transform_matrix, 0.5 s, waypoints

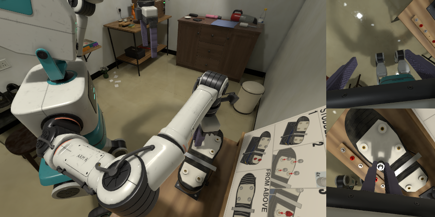R 485 -322 179, 0 0 -100, -24 -97 0, 18. L 433 81 387, 0 0 -100, 0 -100 0, 128. Base. Camera 251 -575 660, 25 67 -70, 93 -36 0
right matrix: 0.970 -0.245 -0.001 0.485 -0.245 -0.970 0.003 -0.322 -0.002 -0.003 -1.000 0.179; gripper: 0.018
left matrix: 1.000 0.002 0.000 0.433 0.002 -1.000 -0.001 0.081 0.000 0.001 -1.000 0.387; gripper: 0.128
base: 0.000 0.000 0.000

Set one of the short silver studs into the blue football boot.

right matrix: 0.970 -0.245 -0.001 0.485 -0.245 -0.970 0.004 -0.323 -0.002 -0.003 -1.000 0.167; gripper: 0.010
